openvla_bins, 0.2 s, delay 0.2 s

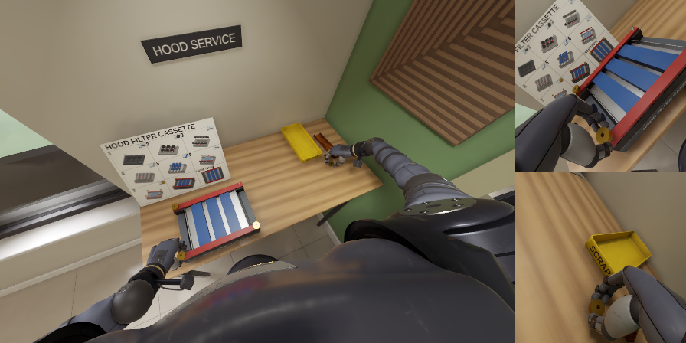R 382 -43 884, 0 53 85, -79 -52 32, 19, tips 15 28 124, 24 62 125, 6 64 125, -10 43 56, -22 42 51. L -258 284 579, 0 53 85, 13 84 -53, 20, tips 15 -29 125, 24 -63 126, 6 -64 125, -10 -42 56, -22 -42 51. Base. Head -18 58. Camera 745, 0 -53 -85

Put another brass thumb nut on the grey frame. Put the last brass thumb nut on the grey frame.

128 127 126 128 128 128 13 128 128 128 128 128 128 128 128 128 128 128 128 128 128 128 128 128 130 128 128 128 14 128 128 128 128 128 128 128 128 128 128 128 128 128 128 128 128 128 128 128 128
